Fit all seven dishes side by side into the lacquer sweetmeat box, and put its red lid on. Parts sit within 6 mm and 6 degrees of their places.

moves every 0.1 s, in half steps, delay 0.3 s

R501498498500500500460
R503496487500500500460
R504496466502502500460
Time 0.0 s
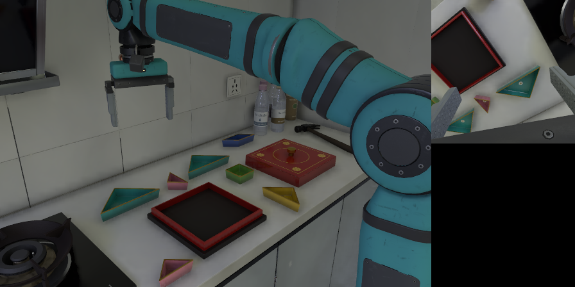C524 R463571441500600500408500462110

R507494435504504499460
R510496403508508498460
R512496376510510500472
R514498359514514499500
R515502351516516498500
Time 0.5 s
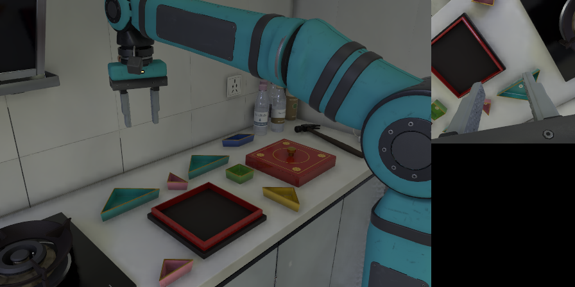C524 R464571435500600501407501463037

R516510348518516498500
R517534361518518498500
R521566380518518500500
R523604413518520500500
R523630448518520500500
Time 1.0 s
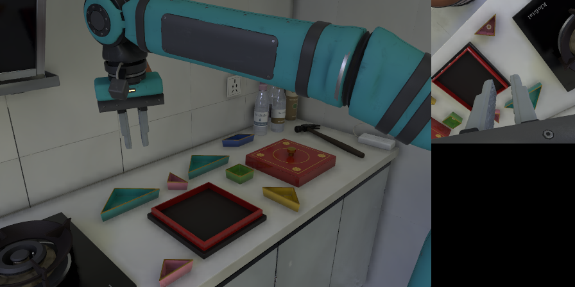C524 R466572406502599512404506473019

R520644481518520500500
R520650506519520502500
R520650522519518502500
R518650535519516502500
R516642542517514502500
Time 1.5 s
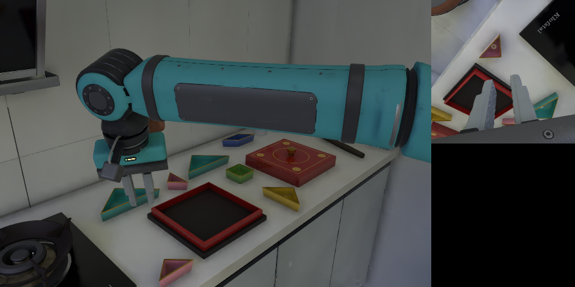C524 R470595392506597525401509488019

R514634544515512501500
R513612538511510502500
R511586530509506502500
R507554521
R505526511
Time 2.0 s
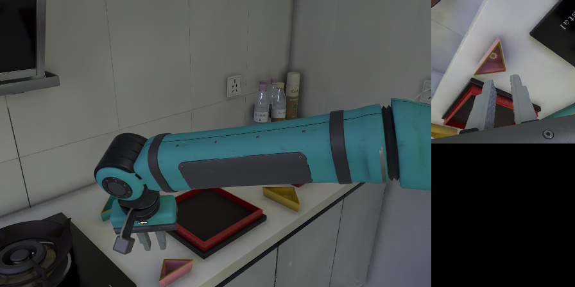C524 R474625400508593536400509500019

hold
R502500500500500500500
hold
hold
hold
